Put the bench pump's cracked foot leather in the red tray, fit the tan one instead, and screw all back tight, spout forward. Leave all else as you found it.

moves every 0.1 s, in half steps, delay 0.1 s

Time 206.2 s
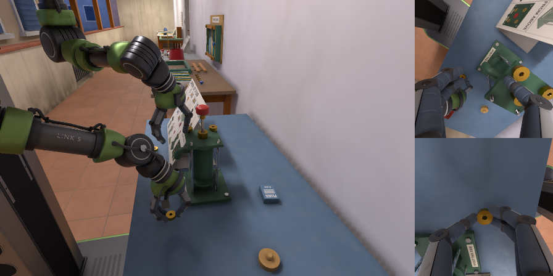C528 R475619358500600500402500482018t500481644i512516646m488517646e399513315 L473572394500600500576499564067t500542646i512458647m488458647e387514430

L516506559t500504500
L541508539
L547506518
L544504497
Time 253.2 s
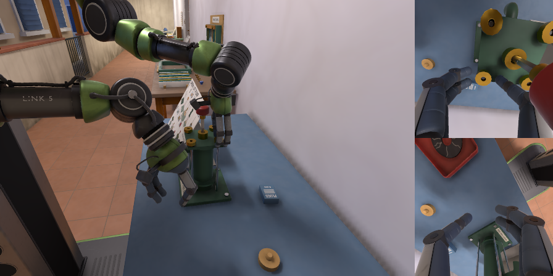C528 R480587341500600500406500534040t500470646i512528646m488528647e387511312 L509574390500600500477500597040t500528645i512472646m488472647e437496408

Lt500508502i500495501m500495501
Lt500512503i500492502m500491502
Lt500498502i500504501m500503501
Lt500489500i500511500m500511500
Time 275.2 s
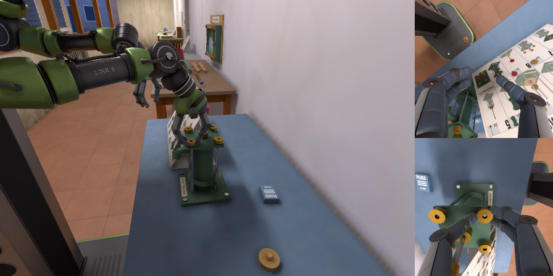C528 R489574387500600500404500473019t500481644i512518646m488517646e409514322 L444567450500600500549500587044t500531645i512470647m488470646e349506428

R498498500500504500500t500521491i500481493m500484494
R498498500500532500500t500521490
R496498497500562500500
R496498497500586500500
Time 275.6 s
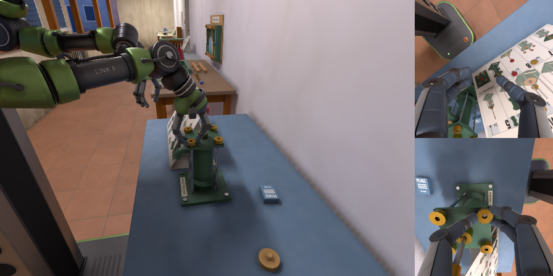C528 R489574386500600500402500482018t500482644i512518646m488517646e410514323 L444567450500600500549500587044t500531645i512470647m488470646e349506428

R496498497500598500500t500525488i500479491m500482492
R496498497500604500500t500528486i500477490m500479491
R496498497498600498500t500530484i500475489m500477490
R496496497498574498500
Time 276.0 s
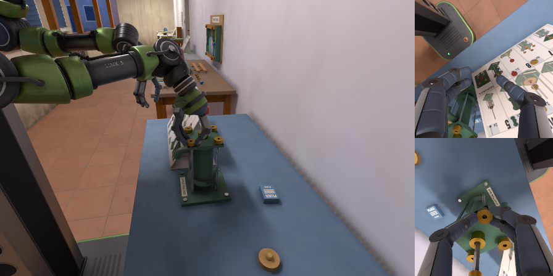C528 R489574386499600501408499540018t500482644i512517646m488516646e415513329 L444567450500600500549500587044t500531645i512470647m488470646e349506428

hold
hold
R498498500500508500500
hold
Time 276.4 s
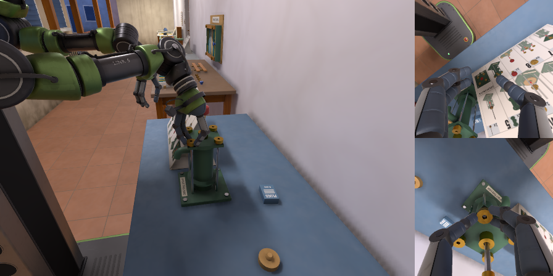C528 R489574386500600500416500555018t500482644i512516646m488517646e417513331 L444567450500600500549500587044t500531645i512470647m488470646e349506428

hold
R496498499500538500500
R496498499500572500500
R496498499500600500500
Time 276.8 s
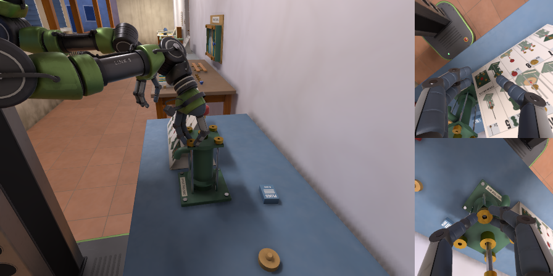C528 R489574386500600500426500567018t500481644i512516646m488517646e419513333 L444567450500600500549500587044t500531645i512470647m488470646e349506428

R496498499500604500500
R496496499498580500500
hold
R500496502498522500500i500480491m500474488
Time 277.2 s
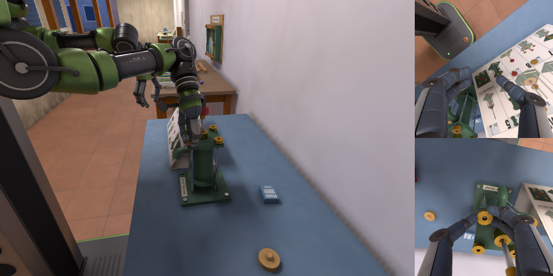C528 R488574386500600500461500592017t500482644i512514645m488518646e423512338 L444567450500600500549500587044t500531645i512470647m488470646e349506428

hold
hold
hold
Rt500524489i500486494m500479491
Rt500508497i500495498m500493498
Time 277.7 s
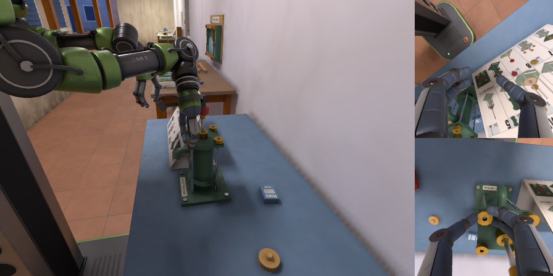C528 R488574386500600500466500594018t500481644i512513645m488519646e424511339 L444567450500600500549500587044t500531645i512470647m488470646e349506428

Rt500499500i500501500m500501500
Rt500498500i500502500m500502500
R504498501t500497500i500503500m500503500
Rt500497500i500504500m500504500
Rt500490500i500514500m500509500
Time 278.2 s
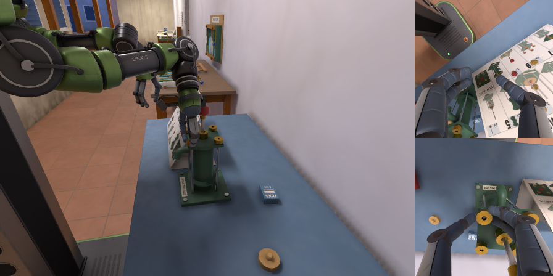C528 R488573386500600500466500594024t500478644i512517646m488521646e424511339 L444567450500600500549500587044t500531645i512470647m488470646e349506428

Rt500490501i500516500
Rt500494501i500512501
Ri500504501
R496496499500496500500
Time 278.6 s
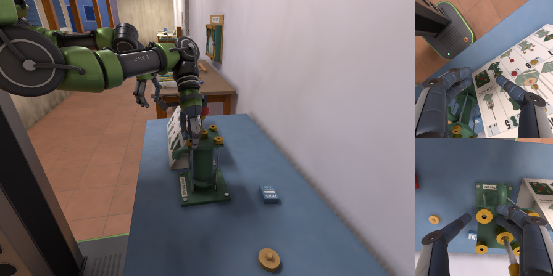C528 R489573386500600500466500594045t500469645i512531647m488529647e425511339 L444567450500600500549500587044t500531645i512470647m488470646e349506428

R496486499500476500500
R498474500500454500500i500499500
R498466500502428500500
R498462498500410500500
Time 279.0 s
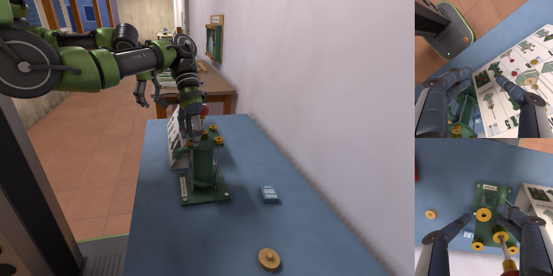C528 R489570386499600500448500585044t500469645i512531647m488530647e422512337 L444567450500600500549500587044t500531645i512470647m488470646e349506428

R498460498500400498500
R497460493500402498500
R491456476500432498500
R480456449500468498500
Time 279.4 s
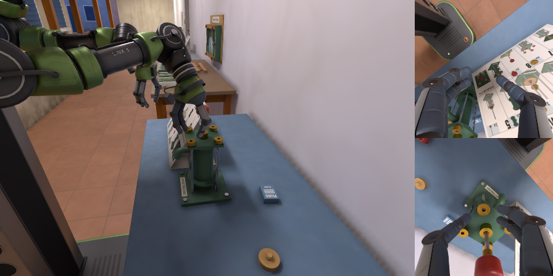C528 R488565386499600500415499552044t500469645i512530647m488530647e417513332 L444567450500600500549500587044t500531645i512470647m488470646e349506428

R464474411500496498500
R448494377500512500500
R437510352500518500500
R433516343500520500500
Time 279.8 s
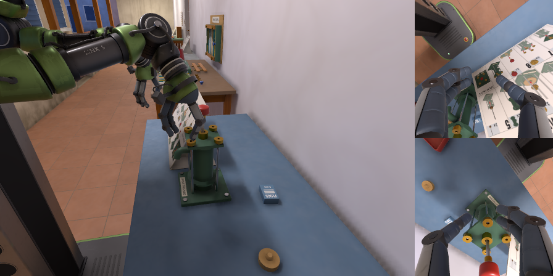C528 R483561372500600500412500548044t500469645i512530647m488530647e408514321 L444567450500600500549500587044t500531645i512470647m488470646e349506428

R429516340500520500500
R431516342498520500500
R435516352498520500500
R443518372498518500500
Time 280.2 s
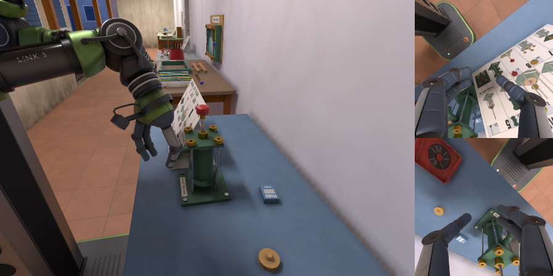C528 R472564346500600501418499557044t500469645i512530647m488530647e389511308 L444566450500600500549500587044t500531645i512470647m488470646e349506428

R459514412498514500500
R477510452
hold
hold
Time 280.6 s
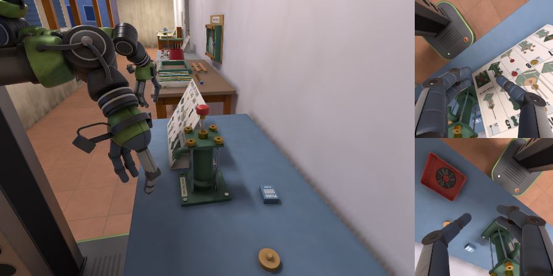C528 R466566332500600500422500563044t500469645i512530647m488530647e375506306 L444566450501600500549500587044t500531645i512470647m488470646e349506428

hold
hold
hold
hold
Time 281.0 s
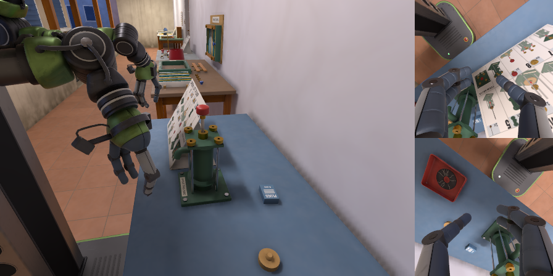C528 R466566332500600500423500563044t500469645i512530647m488530647e375506306 L444567450500600500549500587044t500531645i512470647m488470646e349506428

hold
hold
hold
hold
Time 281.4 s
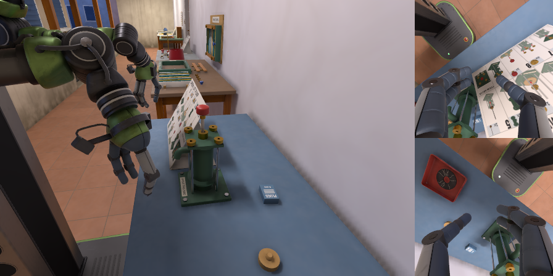C528 R466566332500600500423500563044t500469645i512530647m488530647e375506306 L444567450500600500549500587044t500531645i512470647m488470646e349506428

hold
hold
hold
hold
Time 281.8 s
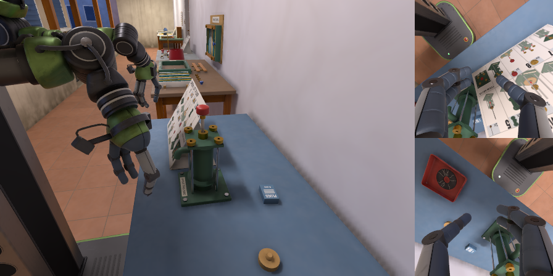C528 R466566332500600500423500563044t500469645i512530647m488530647e375506306 L444567450500600500549500587044t500531645i512470647m488470646e349506428

done
